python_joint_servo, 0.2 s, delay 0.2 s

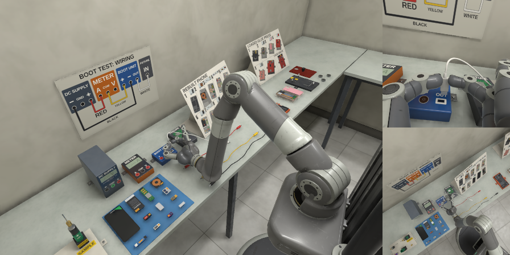R joints 21 56 19 124 150 107 -145, 718 -85 903, 97 -25 -3, -24 -97 9, 8, tips 0 -18 159, 30 103 174, 0 13 161, -30 95 177. Torso joints 719. Base. Camera 129 592 1721, 43 -64 -63, -85 -52 -6
arm.servo_j([0.363, 0.978, 0.325, 2.167, 2.625, 1.868, -2.525])
arm.gripper.move(0.008)
arm.move_thumb(0.000, -0.018, 0.159)
arm.move_index(0.030, 0.103, 0.174)
arm.move_middle(0.000, 0.013, 0.161)
arm.move_ring(-0.030, 0.095, 0.177)
torso.move(0.719)
base.move(0.000, 0.000, 0.000)

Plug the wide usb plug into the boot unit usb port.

arm.servo_j([0.359, 0.986, 0.314, 2.170, 2.605, 1.872, -2.525])
arm.gripper.move(0.000)
arm.move_thumb(0.000, 0.001, 0.147)
arm.move_index(0.030, 0.108, 0.170)
arm.move_middle(0.000, -0.016, 0.140)
arm.move_ring(-0.030, 0.096, 0.176)
